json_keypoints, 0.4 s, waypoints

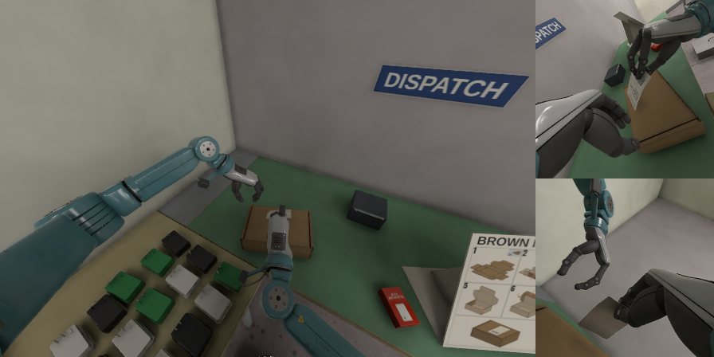R 487 24 161, 88 0 -47, 47 0 88, 0, tips 15 39 124, 21 48 125, 4 51 124. L 553 134 150, 0 -1 -100, -26 97 -1, 30, tips 15 -24 125, 21 -69 125, 4 -69 126. Base. Camera 148 11 601, 75 10 -66, 13 -99 0
{"right": {"points": [380.9, 24.4, 217.2, 482.2, 24.2, 152.1, 491.6, 24.3, 169.8], "thumb": [15.1, 38.7, 124.3], "index": [21.3, 47.7, 124.7], "middle": [4.5, 51.4, 123.9]}, "left": {"points": [552.2, 134.5, 269.9, 546.3, 157.9, 149.7, 559.1, 109.8, 150.0], "thumb": [15.0, -24.1, 124.6], "index": [21.1, -68.8, 125.0], "middle": [4.2, -69.1, 125.6]}, "base": [0.0, 0.0, 0.000]}

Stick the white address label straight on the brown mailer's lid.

{"right": {"points": [388.7, 19.7, 209.9, 489.5, 19.7, 144.1, 498.9, 17.0, 161.5], "thumb": [17.3, 53.6, 118.9], "index": [19.6, 41.6, 121.6], "middle": [4.7, 46.9, 121.5]}, "left": {"points": [552.5, 112.5, 264.4, 546.3, 135.5, 144.3, 559.2, 87.9, 144.6], "thumb": [15.2, -24.1, 124.7], "index": [21.4, -69.6, 125.8], "middle": [4.2, -68.6, 125.1]}, "base": [0.5, 0.0, 0.000]}
